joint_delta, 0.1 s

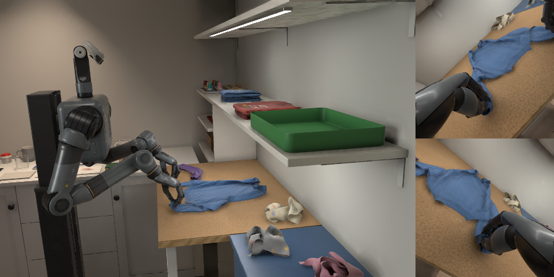R joints -26 13 -36 138 -23 -77 32, 374 -144 869, 0 1 -100, 100 -7 0, 0, tips 17 53 120, 25 67 124, 6 64 124, -14 63 121. L joints -19 27 -35 141 -7 -77 29, 378 139 876, -1 1 -100, -98 18 1, 0, tips 13 -48 122, 24 -57 126, 6 -65 123, -13 -56 121. Torso joints 682. Base. Camera 320 -1634 1463, 14 97 -22, 99 -15 -4

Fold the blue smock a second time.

R516498519513521478484500t503519489i499487496m500492497r500501500 L523496515510521470492500t508474486i498522490m500502499r500500500 B500500500
